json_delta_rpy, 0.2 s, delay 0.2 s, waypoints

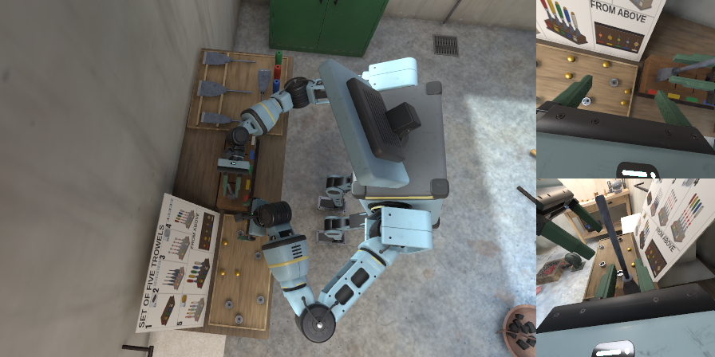R 569 137 163, 1 96 -27, 100 -1 0, 32. L 506 236 187, 50 -1 -87, -1 -100 1, 110. Base. Camera 425 428 1282, 1 -31 -95, -99 -11 2

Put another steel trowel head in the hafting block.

{"right": {"position": {"x": 4.2, "y": -39.8, "z": 10.0}, "rotation": {"roll": 0.2, "pitch": 0.0, "yaw": 0.2}}, "left": {"position": {"x": -0.2, "y": 0.0, "z": 0.1}}, "base": {"forward": 0.3, "left": 0.0, "turn_left": 0.0}}
